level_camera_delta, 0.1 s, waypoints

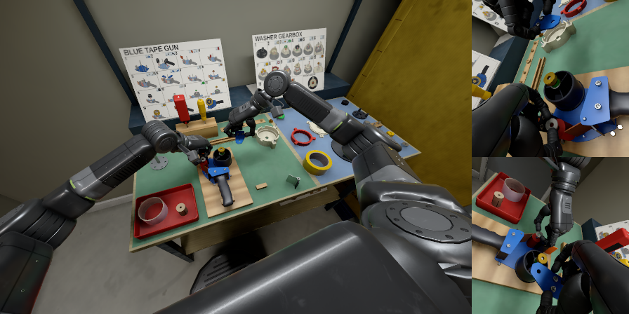R 16 421 433, -1 100 0, -100 -1 -6, 18, tips 17 23 106, 17 69 108, 6 45 64, -10 42 58, -22 41 52. L -128 499 387, 0 100 0, -60 0 -80, 6, tips 18 -32 107, 18 -61 108, 7 -45 64, -10 -42 57, -22 -41 52. Base. Head -22 51. Camera 577, 0 78 63, 100 0 0

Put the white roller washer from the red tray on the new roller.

R500500500500500500496t500501499i501495499m500500500r500499501l500500500 L498505502500500500494t500496498i501504498m500501501r500500500l501501501 B500500500
